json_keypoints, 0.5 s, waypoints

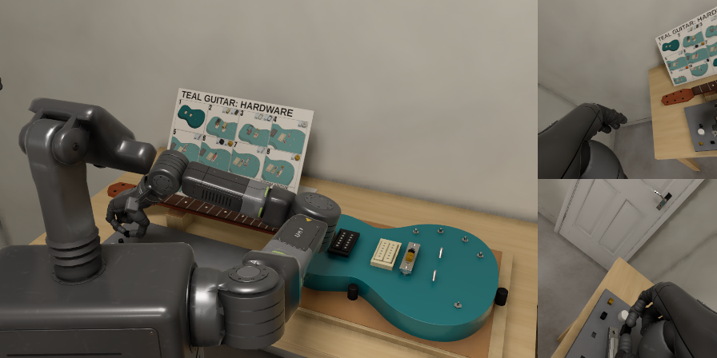R 453 74 96, 5 9 -99, 40 91 11, 3, tips 18 33 106, 19 58 108, 6 45 63, -10 43 56, -22 42 51. L 389 271 459, 1 -1 -100, -100 0 -1, 96, tips 15 12 123, 21 -106 124, 4 -106 125, -13 -107 122, -28 -104 102. Base. Camera -529 -263 817, 86 2 -51, 1 -100 -2
{"right": {"points": [447.6, 62.2, 215.2, 448.6, 63.1, 94.7, 457.9, 84.0, 97.1], "thumb": [17.6, 33.5, 106.3], "index": [18.7, 58.2, 108.1], "middle": [6.2, 44.8, 63.0], "ring": [-10.4, 43.2, 55.5], "little": [-22.1, 42.1, 50.6]}, "left": {"points": [388.8, 272.7, 579.5, 331.5, 271.4, 459.1, 447.5, 271.4, 459.8], "thumb": [15.0, 12.0, 123.1], "index": [21.1, -105.7, 124.2], "middle": [4.0, -106.2, 125.3], "ring": [-12.6, -106.9, 121.5], "little": [-28.2, -104.4, 102.2]}, "base": [0.0, 0.0, 0.000]}

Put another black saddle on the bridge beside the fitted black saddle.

{"right": {"points": [438.2, -128.4, 226.8, 439.3, -126.9, 106.4, 447.5, -108.7, 108.4], "thumb": [18.1, 39.1, 103.7], "index": [19.6, 52.5, 105.3], "middle": [6.2, 44.9, 63.0], "ring": [-10.6, 43.5, 55.4], "little": [-21.6, 42.1, 50.5]}, "left": {"points": [388.6, 270.8, 579.9, 331.4, 269.8, 459.5, 447.4, 269.8, 460.2]}}
